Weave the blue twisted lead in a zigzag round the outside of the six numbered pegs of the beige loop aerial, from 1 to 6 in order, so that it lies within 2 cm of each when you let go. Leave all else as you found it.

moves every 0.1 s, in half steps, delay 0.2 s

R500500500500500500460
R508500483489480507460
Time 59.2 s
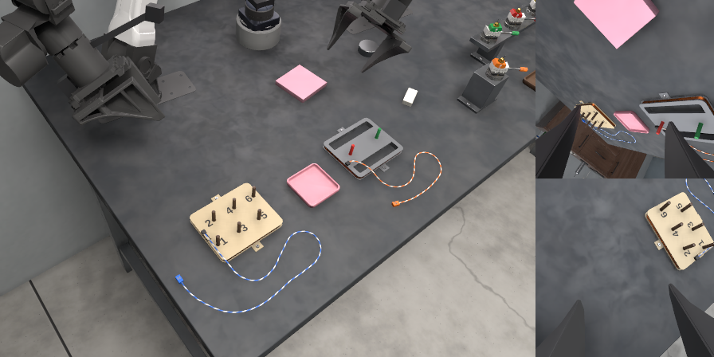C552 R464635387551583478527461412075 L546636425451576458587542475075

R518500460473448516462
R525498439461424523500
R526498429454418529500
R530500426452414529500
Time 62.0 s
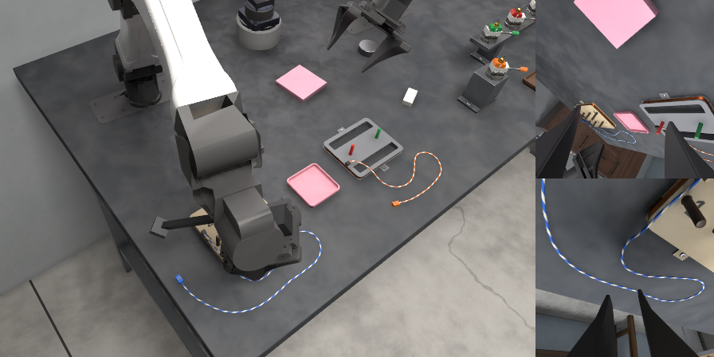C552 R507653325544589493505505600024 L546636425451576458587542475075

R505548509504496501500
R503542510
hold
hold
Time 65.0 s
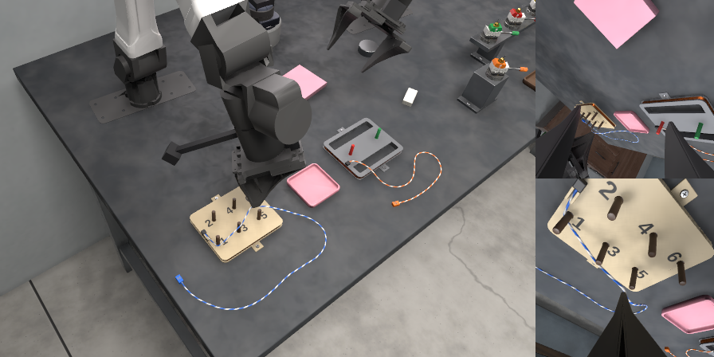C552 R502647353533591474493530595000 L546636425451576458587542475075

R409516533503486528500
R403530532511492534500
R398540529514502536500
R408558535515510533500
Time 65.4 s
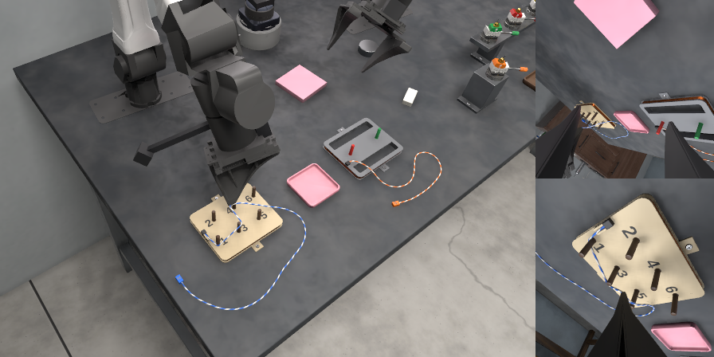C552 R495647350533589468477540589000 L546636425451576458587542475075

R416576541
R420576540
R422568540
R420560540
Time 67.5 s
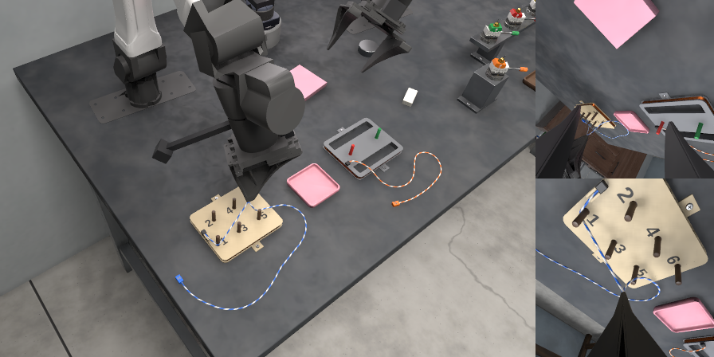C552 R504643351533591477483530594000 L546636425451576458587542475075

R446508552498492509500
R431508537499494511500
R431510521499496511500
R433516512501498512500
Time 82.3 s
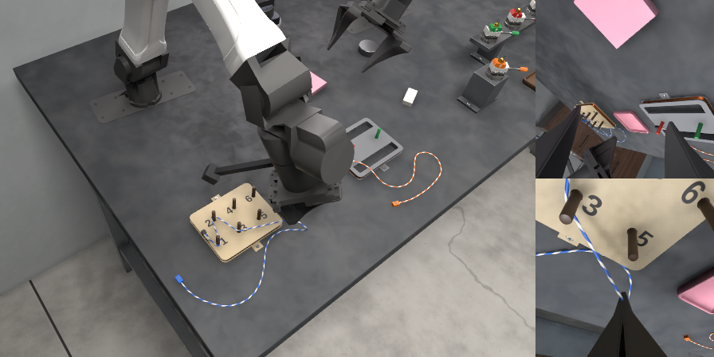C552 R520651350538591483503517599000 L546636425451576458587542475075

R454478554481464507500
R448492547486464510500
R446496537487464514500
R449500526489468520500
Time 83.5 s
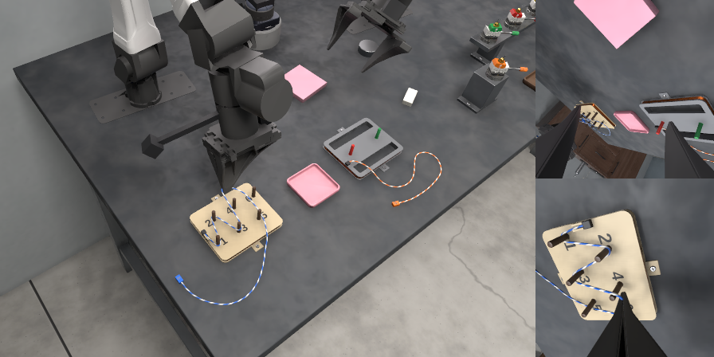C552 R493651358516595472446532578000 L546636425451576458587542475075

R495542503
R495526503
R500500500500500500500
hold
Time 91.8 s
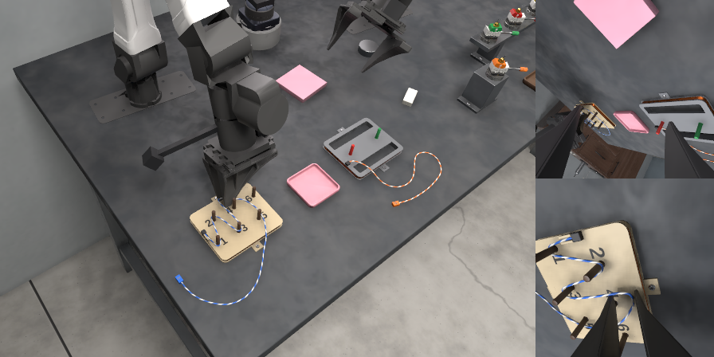C552 R493656358517594470446534577019 L546636425451576458587542475075

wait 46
R494490508504506501500
R492468510505514497500
R496454509505532488500
R505450503504550476500
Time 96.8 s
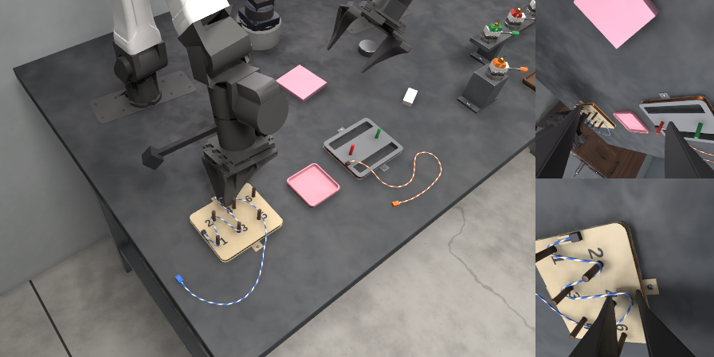C552 R492655359515595472448532579024 L546636425451576458587542475075

R513454501504560470500
R513458503506566469500
R516460506506566469500
R519462509506566469500
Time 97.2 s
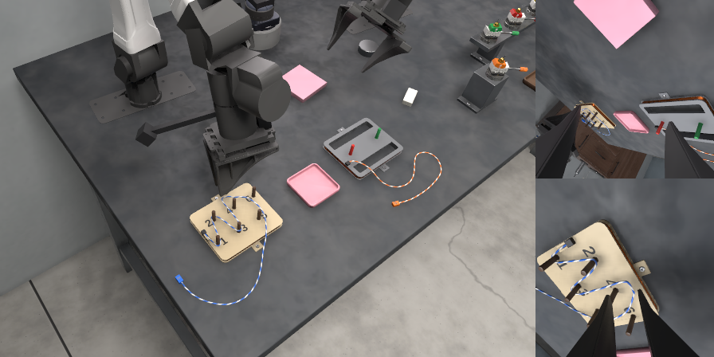C552 R492648360518594470481533592024 L546636425451576458587542475075

R522468511506566469500
R523470510506566469500
R525470510505566472500
R528470511505566472500
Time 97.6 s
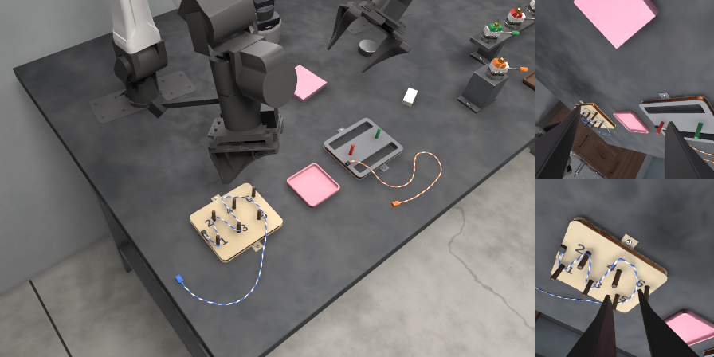C552 R496644362521592466530527592024 L546636425451576458587542475075

R528472511505566472500
R528474511505566472500
R528476511505566472500
R527474509505566472500
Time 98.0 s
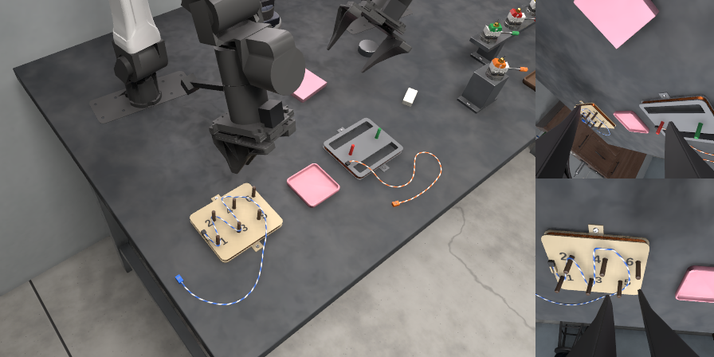C552 R501640365521590462571513570024 L546636425451576458587542475075

R520476505501548479500
R511480501
R504484499497506497500
hold
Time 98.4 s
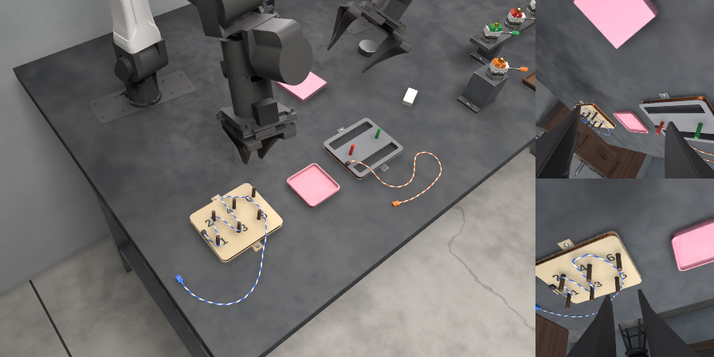C552 R505638367520588458592498539024 L546636425451576458587542475075

R501488498498502499500
R506494476498504501500
R514500443501506502500
R519510416503508503500
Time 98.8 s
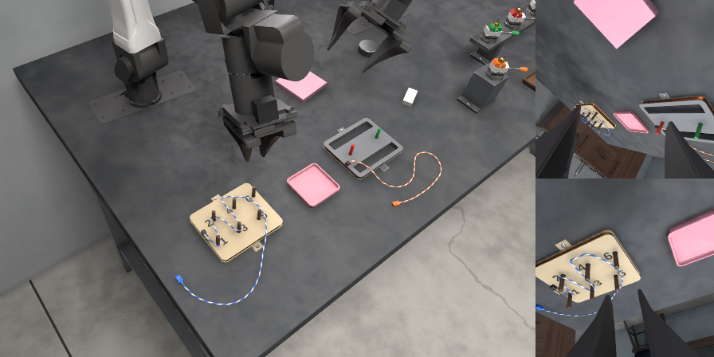C552 R505638367520588457592498539024 L546636425451576458587542475075

R516520407507508504500
R512526408508508506500
R512532412508508506500
R511542427509506504500
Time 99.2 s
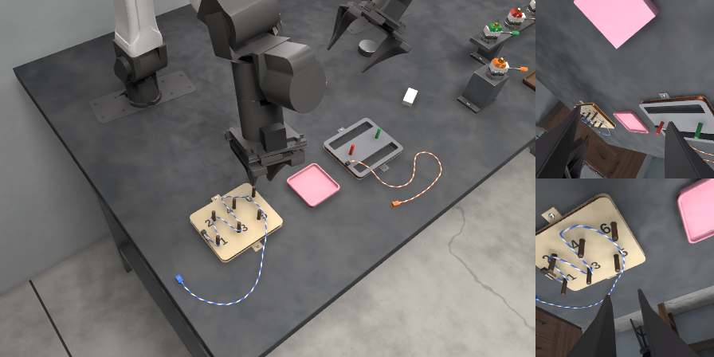C552 R508640351515590459594499534024 L546636425451576458587542475075

R510554445509504504500
R504560470
R499558490
R496550501
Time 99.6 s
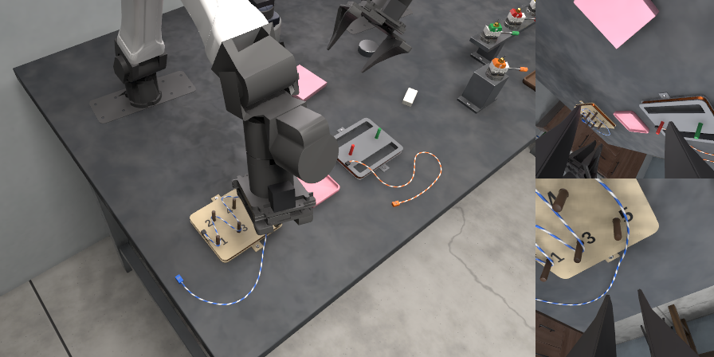C552 R510649338511592462596501529024 L546636425451576458587542475075

R495548505502500501500
R495544505
R497540503
R497532503
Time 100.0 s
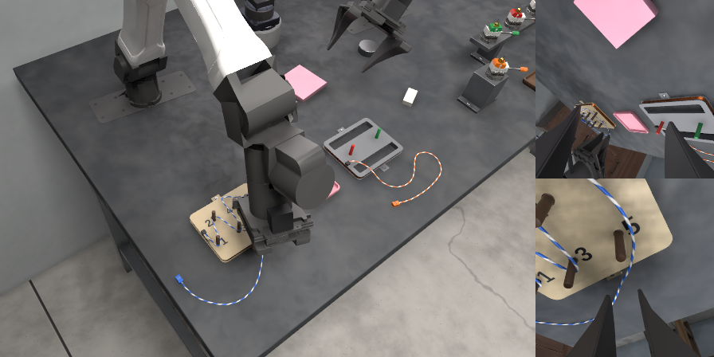C552 R510656338511592461596501529024 L546636425451576458587542475075

R497522503
hold
hold
R497514503502500499476
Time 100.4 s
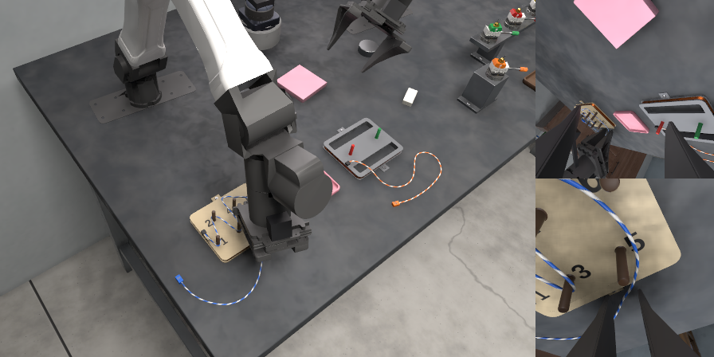C552 R510659338510592461596501529024 L546636425451576458587542475075

hold
hold
hold
R510506508502492499500
R532484510499476498500
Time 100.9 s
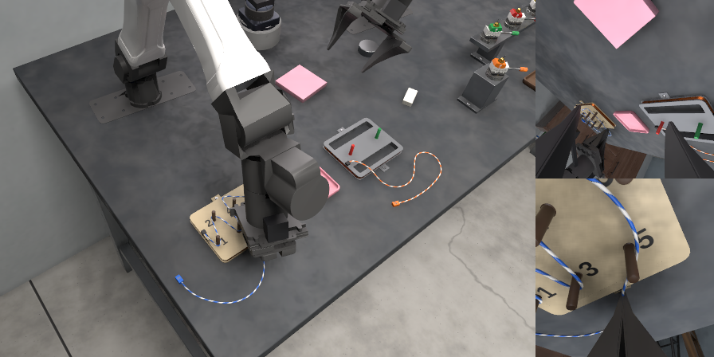C552 R509659337510592461596502528000 L546636425451576458587542475075

R556464514498458499500
R578464512493446498500
R589474509489442497500
R593486508489442497500
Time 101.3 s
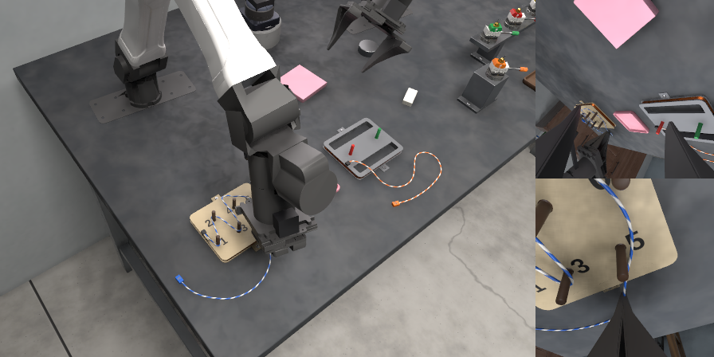C552 R515655339516591462589503545000 L546636425451576458587542475075

R591492507491446498500
R579498510495462497500
R561502513498478499500
R538504510
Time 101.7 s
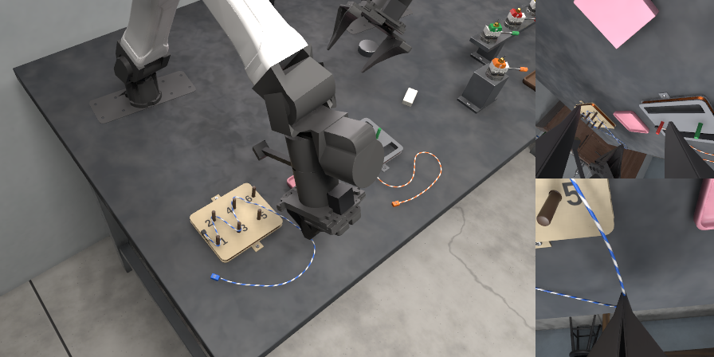C552 R531652341530588464568507573000 L546636425451576458587542475075

hold
hold
hold
R518458514498494494500
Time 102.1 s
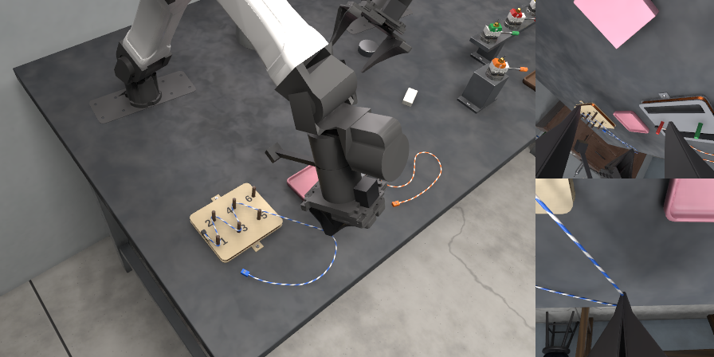C552 R536652343531588466564507577000 L546636425451576458587542475075

R519416526498492492500
R501390518
R480386493494496493500
R470420458492496494500
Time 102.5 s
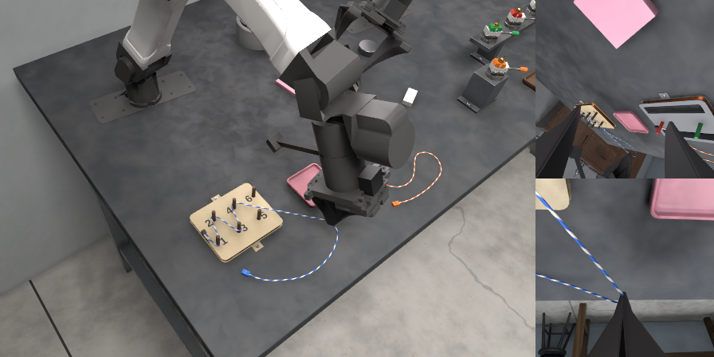C552 R535644346531589467562507578000 L546636425451576458587542475075

R467460424490498494500
R470492403488500495500
R477520400491498496500
R488560416493496496500
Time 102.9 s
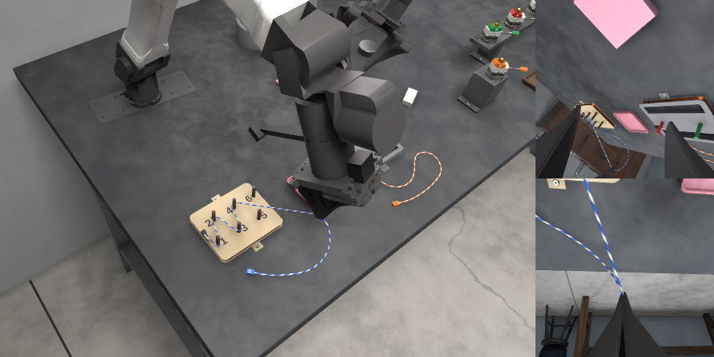C552 R526636335530588464562510578000 L546636425451576458587542475075

R502586437492496492500
R529584476492494492500
R559566513494492491500
R575534542496486493500
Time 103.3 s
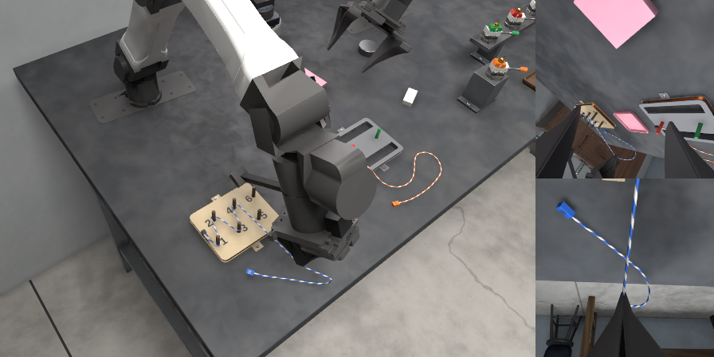C552 R524651326530588464561512579000 L546636425451576458587542475075

R576508560497482495500
R564498570495476497500
R552492577493474498500
R536478581491470496500
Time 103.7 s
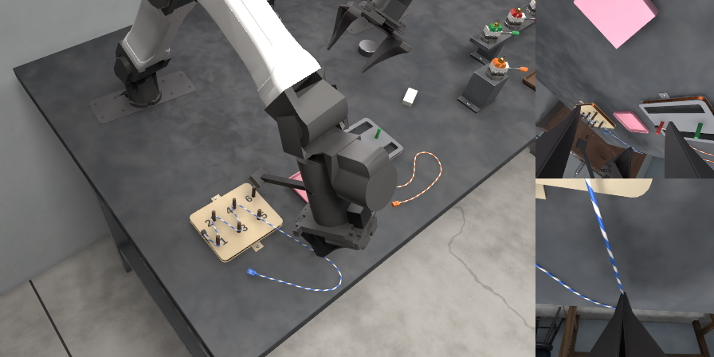C552 R534656339533589469551511585000 L546636425451576458587542475075

R521466586491470496500
R501460587491470496500
R482462588491470498500
R464462582492468500500
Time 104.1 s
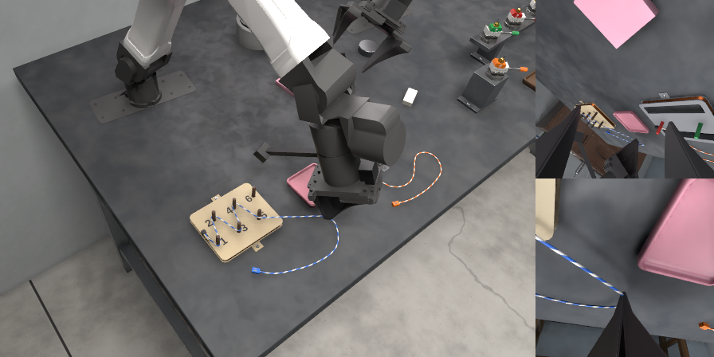C552 R536654357536590475534513593000 L546636425451576458587542475075

R451462571492468502500
R437460558493470504500
R424464547493468506500
R412470534492466508500
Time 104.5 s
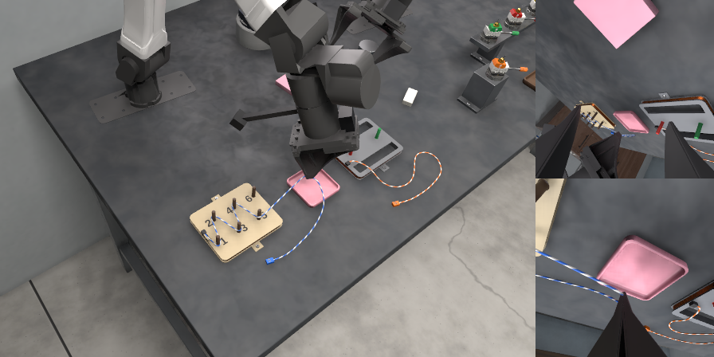C552 R526648371537590478514518597000 L546636425451576458587542475075

R407480525492466508500
R409494514494468508500
R412504505496470507500
R427516499498476507500
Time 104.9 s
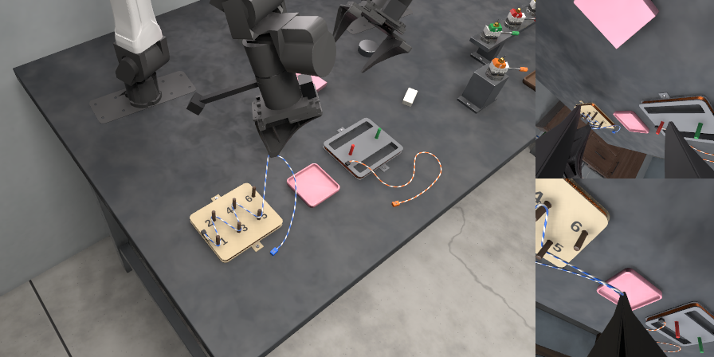C552 R509643373536590478493527596000 L546636425451576458587542475075

R441526495498482507500
R457542503
R473552514503494503500
R496556524504498501500
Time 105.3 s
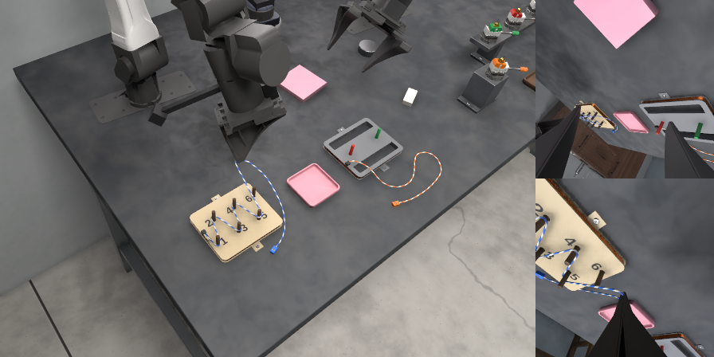C552 R498648371535591478480530593000 L546636425451576458587542475075

R518550528506498498500
R536534526508498500500
R548516518509498502500
R555504512508500500500
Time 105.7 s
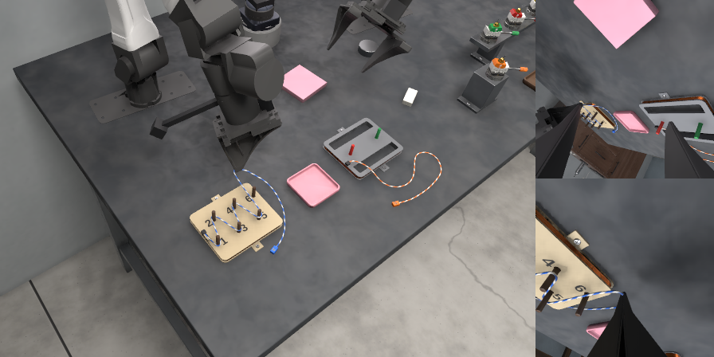C552 R501655374537591480479529593000 L546636425451576458587542475075

R559496503505500497500
R556496493
R555498483501500496500
R552496471
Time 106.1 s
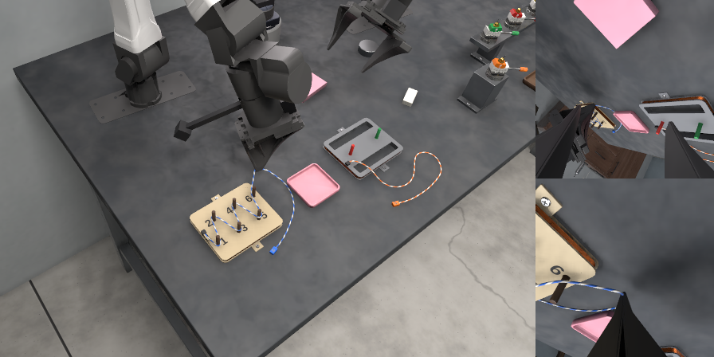C552 R511656375537592484478525594000 L546636425451576458587542475075

R545494461499500496500
R539494454499500496500
R530496450499500496500
R521498447499500496500
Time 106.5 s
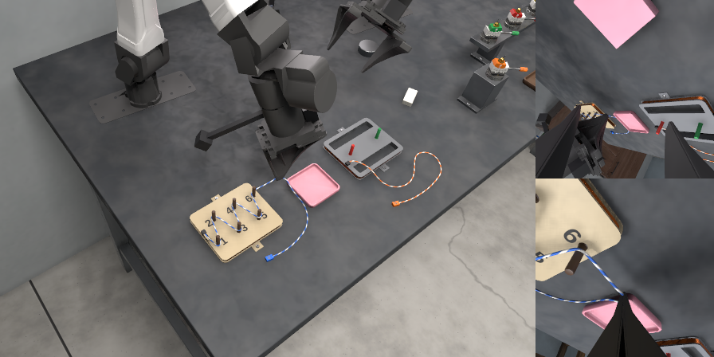C552 R518655368538591483479527594000 L546636425451576458587542475075

R511496449499500496500
R510496466499498496500
hold
hold
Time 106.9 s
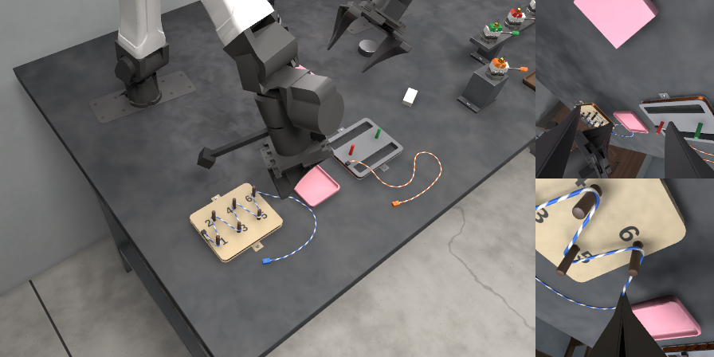C552 R518656360537591481481528594000 L546636425451576458587542475075

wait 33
R517494493500496494524
hold
hold
R515496494499498496500
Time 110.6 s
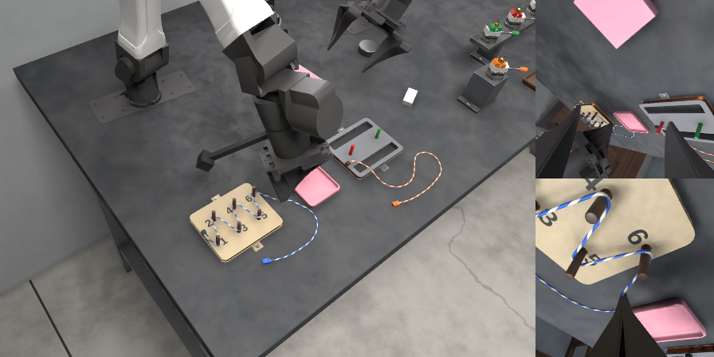C552 R519656360538591481481528594017 L546636425451576458587542475075

R513496494
R501496498
R492494502
R490472503
R490442503
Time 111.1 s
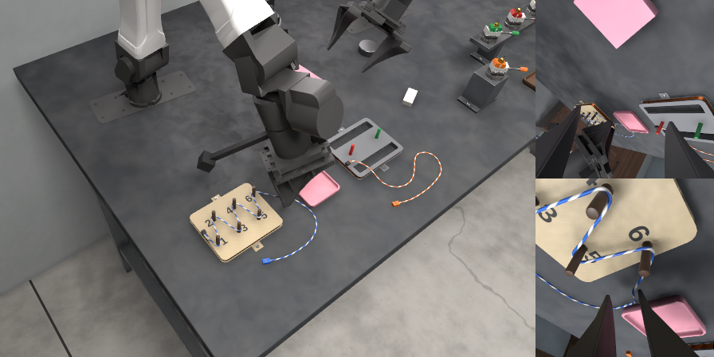C552 R518655360538591481480528594024 L546636425451576458587542475075

R473424501501500496500
R455418495503502495500
R436424494503504495500
R429432498505506495500
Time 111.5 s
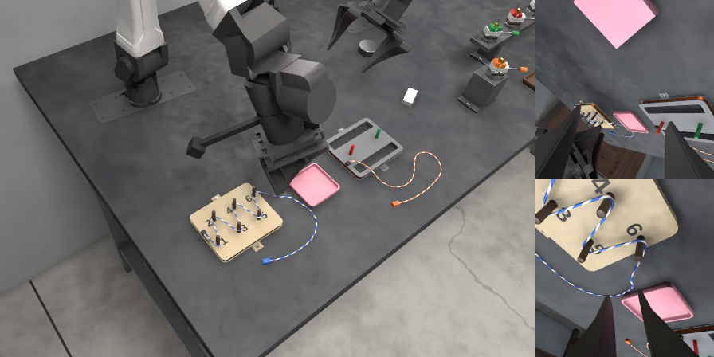C552 R512645360538591483481526595024 L546636425451576458587542475075

R419440501505506495500
R419444499505506495500
R421446498505504495500
R427448499505504495500
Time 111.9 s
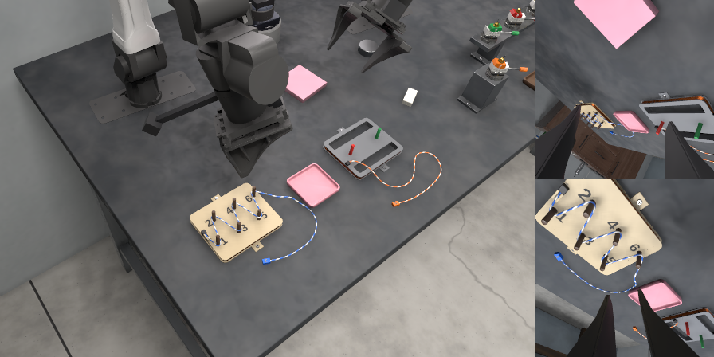C552 R496635360538591484487522597024 L546636425451576458587542475075

R436454501503504495500
R447460502503504495500
R467470501
R487480499
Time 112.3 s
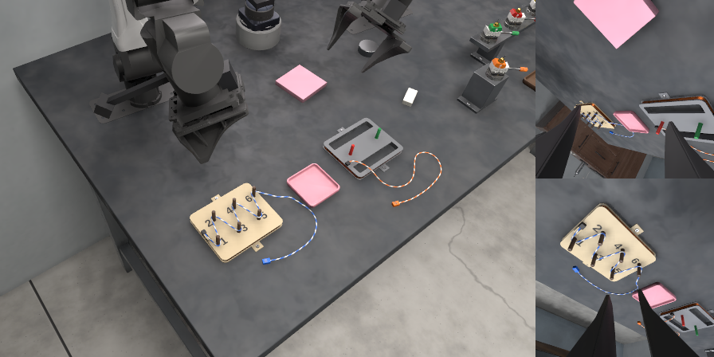C552 R482628360538591487490518598024 L546636425451576458587542475075

hold
hold
hold
hold
